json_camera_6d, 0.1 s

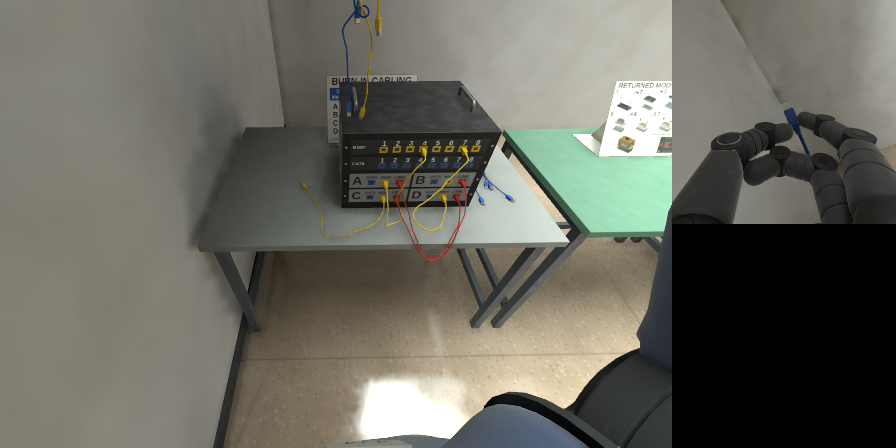R -10 -993 240, -13 -73 67, 83 28 48, 0, tips 0 0 169, 15 26 178, -15 -24 120. Base. Head -14 46. Camera 1571, 0 -69 -72
{"arm": {"position": [-0.010, -0.993, 0.240], "rotation": [0.539, -0.619, -0.570, 0.831, 0.284, 0.478], "gripper": 0.000, "thumb": [0.000, 0.000, 0.169], "index": [0.015, 0.026, 0.178], "middle": [-0.015, -0.024, 0.120]}, "base": [0.000, 0.000, 0.000], "head": [-0.239, 0.806]}

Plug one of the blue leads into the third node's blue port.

{"arm": {"position": [-0.043, -0.990, 0.254], "rotation": [0.537, -0.642, -0.547, 0.825, 0.263, 0.501], "gripper": 0.000, "thumb": [0.000, 0.016, 0.157], "index": [0.015, 0.001, 0.169], "middle": [-0.015, -0.025, 0.119]}, "base": [0.000, 0.000, 0.000], "head": [-0.238, 0.806]}
